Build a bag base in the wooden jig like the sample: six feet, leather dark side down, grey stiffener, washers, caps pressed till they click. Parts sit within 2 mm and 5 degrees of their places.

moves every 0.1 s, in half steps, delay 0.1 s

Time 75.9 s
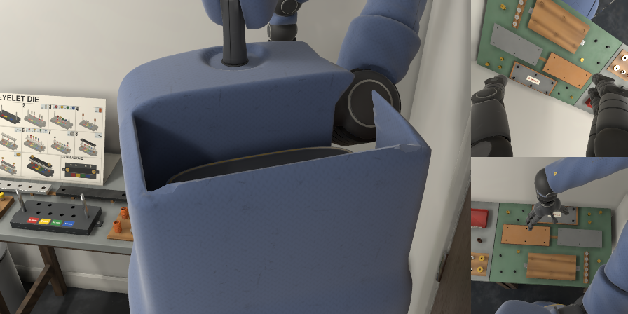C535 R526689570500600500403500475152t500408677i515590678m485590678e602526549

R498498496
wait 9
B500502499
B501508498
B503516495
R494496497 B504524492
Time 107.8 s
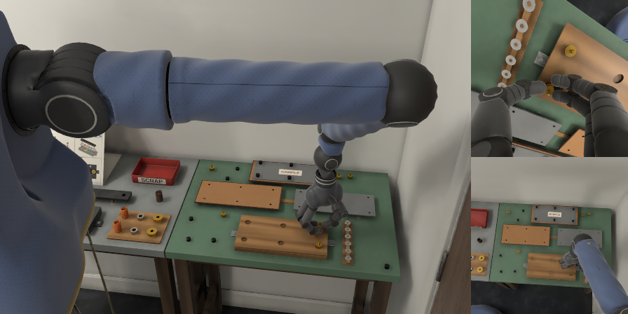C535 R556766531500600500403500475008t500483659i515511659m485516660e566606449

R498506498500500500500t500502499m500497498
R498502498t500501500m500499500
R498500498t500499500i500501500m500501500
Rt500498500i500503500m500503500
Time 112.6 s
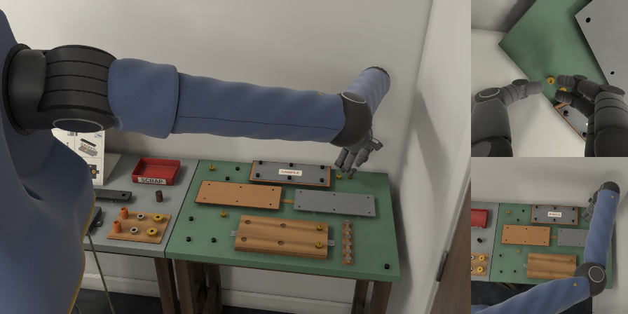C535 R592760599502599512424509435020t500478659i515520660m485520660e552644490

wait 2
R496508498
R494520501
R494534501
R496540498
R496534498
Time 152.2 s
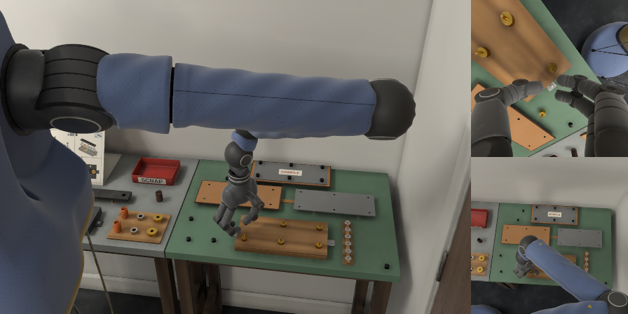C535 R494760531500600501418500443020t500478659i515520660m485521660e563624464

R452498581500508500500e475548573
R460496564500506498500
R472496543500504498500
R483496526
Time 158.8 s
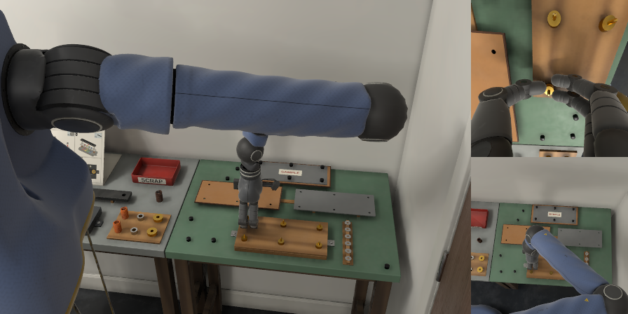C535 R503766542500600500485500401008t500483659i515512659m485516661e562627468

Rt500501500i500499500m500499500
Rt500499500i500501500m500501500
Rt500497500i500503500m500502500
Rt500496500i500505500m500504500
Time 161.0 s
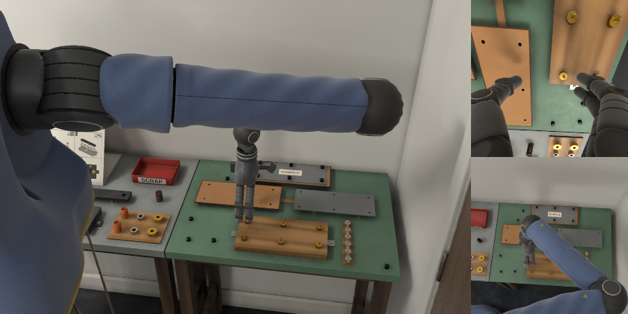C535 R501756553500600500485500401112t500432677i515566678m485566678e562626473

R476496581i500507499
R476496581
R479496573
R484498558e481516548
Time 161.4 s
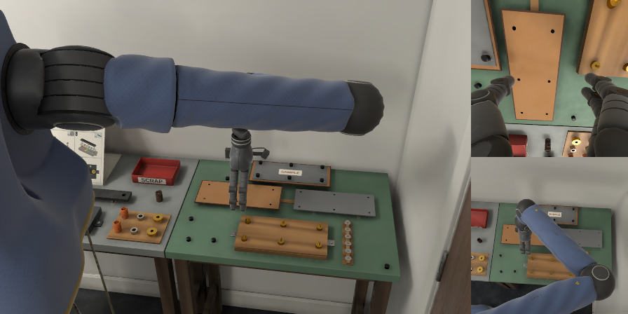C535 R496756570499600499485499401132t500422677i515576678m485576679e557634486

R488496539502500500500
R490496523
R495496507
hold
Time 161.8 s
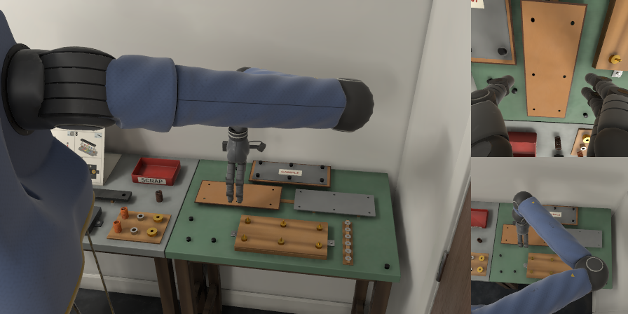C535 R494756578499600500485500401133t500421677i515577678m485576679e553637494

R498496498500500500500
R498498498
hold
hold
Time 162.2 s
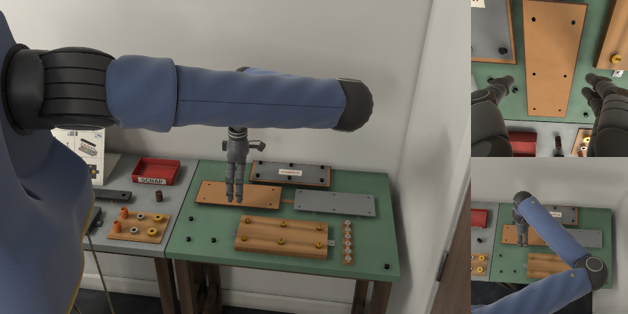C535 R494756578499600500485500401133t500421677i515577678m485576679e553637494

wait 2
R498506498
R498516496500502498500
R498528496
R498534498
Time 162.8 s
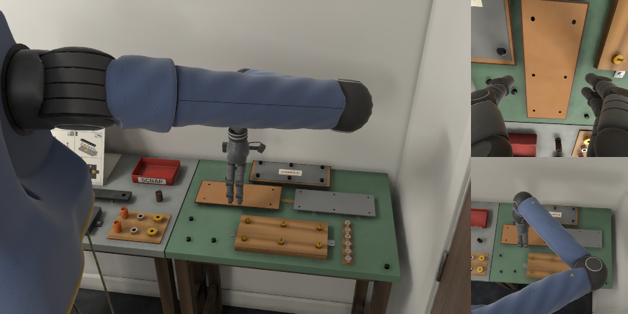C535 R494758578500600500484500401133t500421677i515577678m485576679e553638495

R498534500
R498526500
R498520498
R498512496
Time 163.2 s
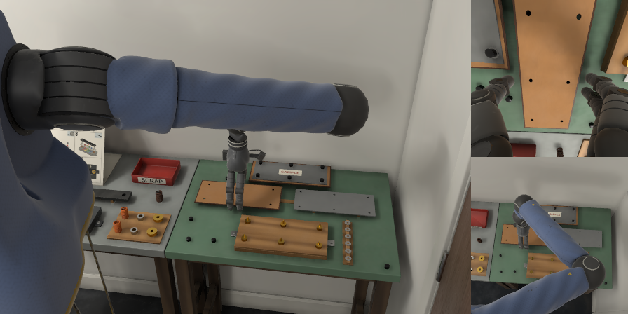C535 R494765578500600499484499401133t500421677i515577678m485576679e551641495

R498504498
hold
hold
Rt500506500i500495500m500497499
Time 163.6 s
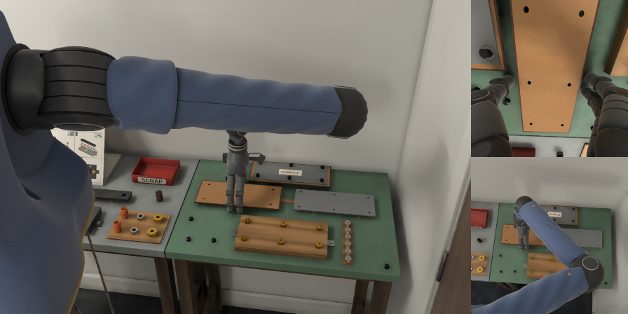C535 R494767578500600500484500401133t500421677i515577678m485576679e551642495

Rt500513500i500488500m500490499
Rm500489500
Rt500501500i500498500m500500501
Rt500502501i500498501m500500501
Rt500507501i500495501m500496501
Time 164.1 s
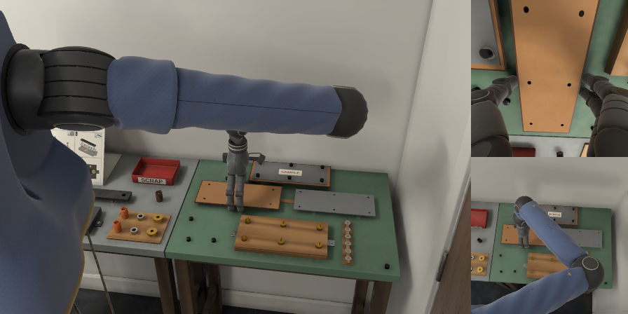C535 R494767578500600500484500401118t500429677i515569678m485570678e551642495

R498494498
R498482498t500509501i500492501m500493501
R498468498i500491501
R498452498
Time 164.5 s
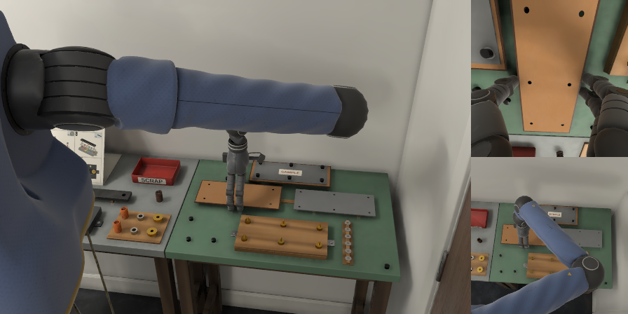C535 R494765578500600500484500401116t500430677i515569678m485569679e552641495

R499448494t500509500m500494500
R507456485500500500500
R513470474
R529484453
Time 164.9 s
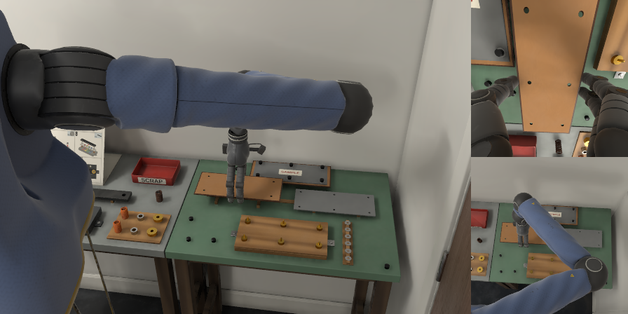C535 R495757577500600500484500401116t500430677i515568678m485569679e553638493

R543492429
R553496414
R557496406
R558498403
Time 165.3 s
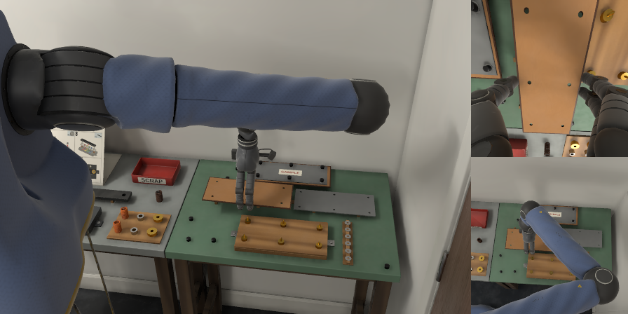C535 R503756564500600500484500401116t500430677i515568678m485569678e559631480

R559498405
R559496407
R559496407
R552496418
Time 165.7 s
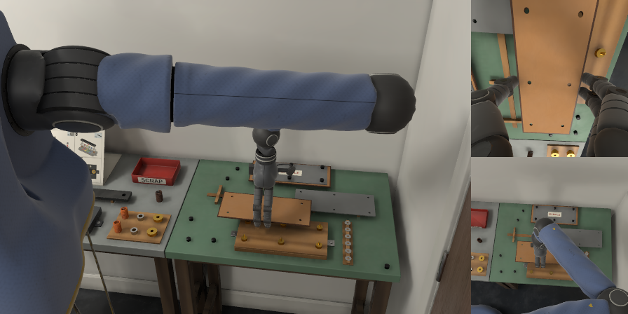C535 R516756544500600500484500401116t500430677i515568678m485569678e565618462

R541496431
R527496453
R515496472
R507498485
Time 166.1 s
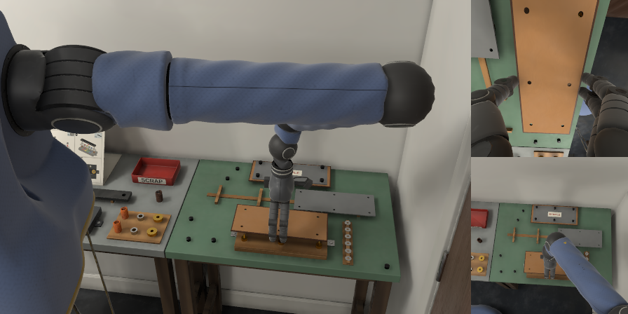C535 R525756530500600500484500401116t500430677i515568678m485569678e566607450

hold
hold
hold
hold
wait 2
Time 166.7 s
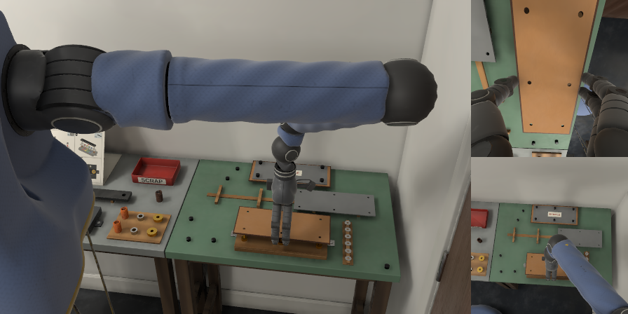C535 R527756528500600500484500401116t500430677i515568678m485569678e566606449

R496508500500500498500
R496520500502502496500
R496522498
R498514498
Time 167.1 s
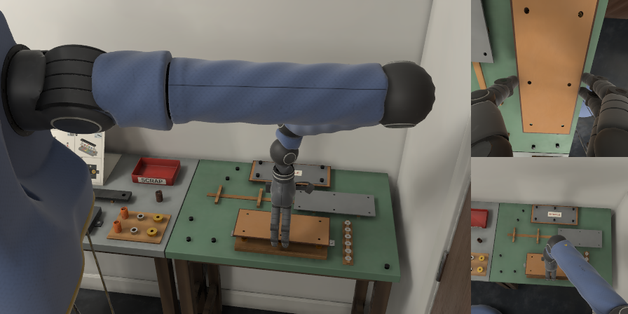C535 R526760529501600500483501401116t500430677i515568678m485569678e566608451

R500510498
R498508498
R498508498
R498506498
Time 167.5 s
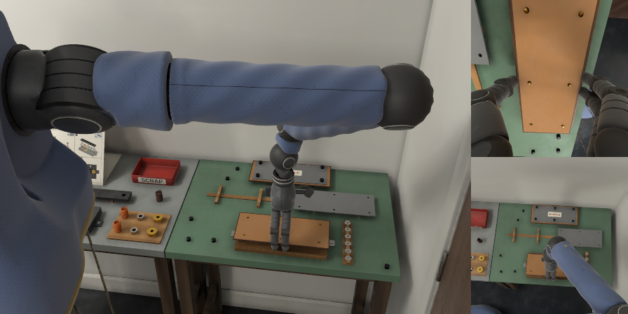C535 R526762529502600500483501401116t500430677i515568678m485569678e566609451

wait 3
Rt500507501i500495501m500495501
Rt500502500i500498500m500498500
Rt500499500i500501500m500501500
Rt500498500i500502500m500502500
Rt500497500i500503500m500504500
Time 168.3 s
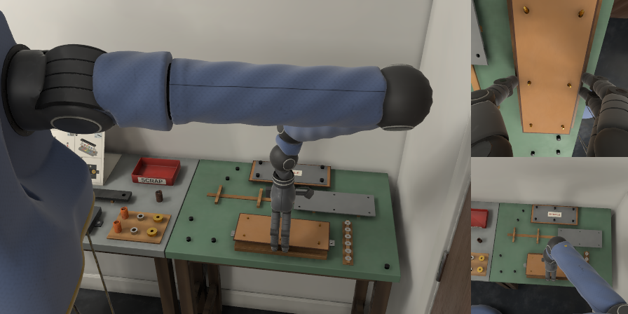C535 R526763529502600500483501401117t500429676i515569678m485569678e566610452

Rt500497500i500504500m500504500
R498498498m500504500
hold
hold
R498490498m500501500
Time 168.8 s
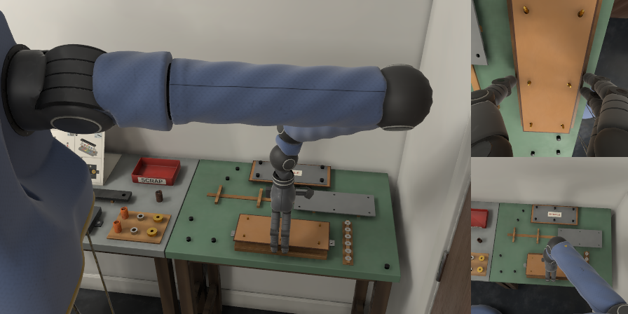C535 R526763528502600500483501401125t500426676i515573678m485574678e566610452

R498482498
R498472498t500499500m500499500
R498464498
R498468498
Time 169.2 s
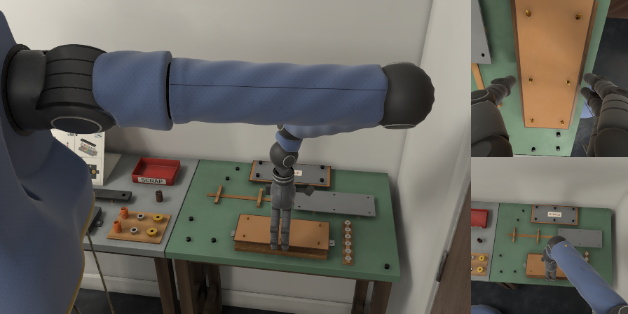C535 R526759529502600501483501401126t500425676i515573678m485574678e566609451

R498480498
R496490498
hold
hold
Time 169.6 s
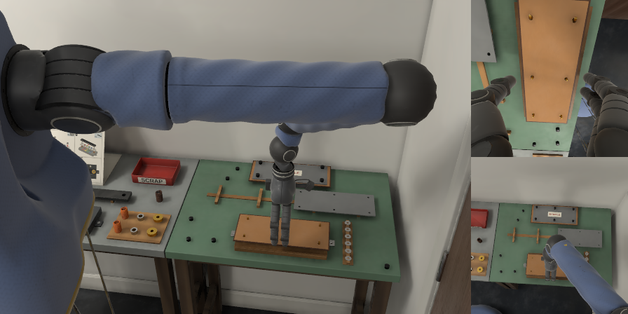C535 R526756528502600501483501401126t500425676i515573678m485574678e566606449

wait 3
R509496507t500505500i500496500m500496500
R522498518
R542498536t500501500i500500499m500501500
R561496550t500503501i500498501m500498501
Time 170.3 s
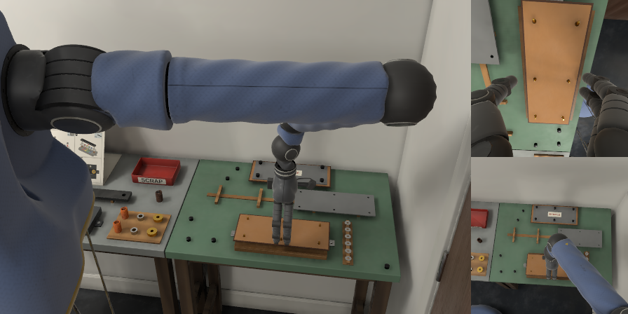C535 R530756531502600500483501401119t500429676i515570678m485571678e566607451

R577496560500498500500t500501500i500499500m500498500
R581496566t500501500i500497500m500498500
R583496568500500500500t500504500i500495500m500496500
R583496568t500500501i500499500m500501500
